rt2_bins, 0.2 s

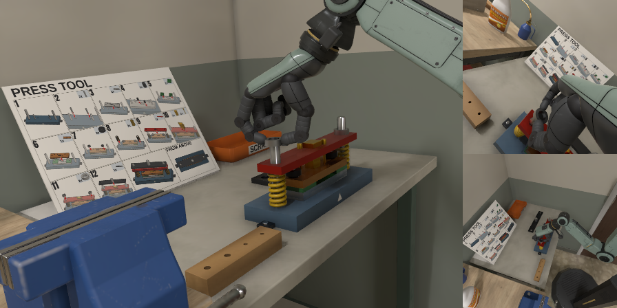R 356 309 135, 0 4 -100, 45 89 3, 13, tips 23 34 128, 23 78 131, 8 54 76, -14 52 67. Base. Camera -358 383 306, 97 0 -24, -2 -100 -8

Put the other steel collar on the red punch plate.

0 128 128 126 129 132 128 255 128 128 128 128 128 128 128 128 128 128 128 128 128 128 128
